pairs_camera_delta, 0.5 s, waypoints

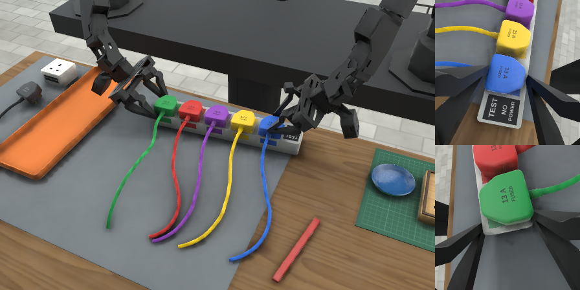R -135 -87 947, 60 69 41, -32 67 -67, 60. L 124 -48 856, -62 43 65, 32 -62 71, 53. Camera 1384, -2 -72 -70

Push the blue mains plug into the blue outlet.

R: position x=+0 y=+1 z=-1 rotation rx=-0.2 ry=-0.1 rz=-0.1 grip=-10 | L: position x=+0 y=+1 z=-1 rotation rx=+0.2 ry=-0.7 rz=+0.1 grip=+7
